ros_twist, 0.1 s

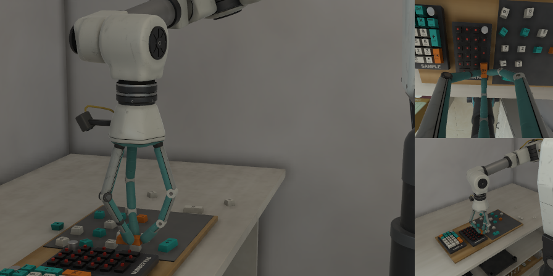R 431 -16 60, 2 -1 -100, -52 -85 0, 13, tips 0 -13 199, 13 7 199, -10 6 199. Base. Camera 138 891 399, 20 -96 -20, -98 -20 1

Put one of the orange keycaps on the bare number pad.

twist: {linear: {x: 0.000, y: 0.000, z: 0.000}, angular: {x: 0.00, y: 0.00, z: 0.00}}
gripper: {position: 0.000}
thumb: {thumb_x: 0.000, thumb_y: 0.000, thumb_z: 0.000}
index: {index_x: 0.000, index_y: 0.000, index_z: 0.000}
middle: {middle_x: 0.000, middle_y: 0.000, middle_z: 0.000}
cmd_vel: {linear: {x: 0.000, y: 0.000}, angular: {z: 0.00}}
